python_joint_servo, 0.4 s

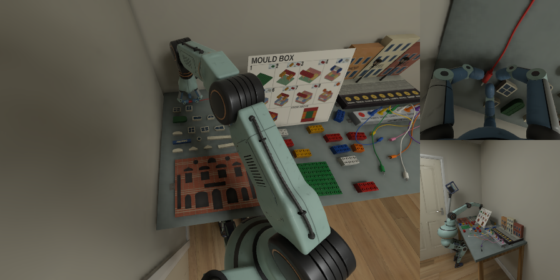R joints -21 50 43 -4 76 -162, 609 238 13, -1 0 -100, -100 -6 1, 23, tips 0 -20 133, 17 10 132, -17 10 132. Torso joints 139. Base. Camera 51 202 552, 49 -6 -87, -12 -99 0
arm.servo_j([-0.369, 0.877, 0.754, -0.072, 1.331, -2.826])
arm.gripper.move(0.023)
arm.move_thumb(0.000, -0.020, 0.133)
arm.move_index(0.017, 0.010, 0.132)
arm.move_middle(-0.017, 0.010, 0.132)
torso.move(0.139)
base.move(0.000, 0.000, 0.000)

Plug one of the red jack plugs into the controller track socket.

arm.servo_j([-0.367, 0.891, 0.774, -0.073, 1.295, -2.825])
arm.move_middle(-0.018, 0.010, 0.132)
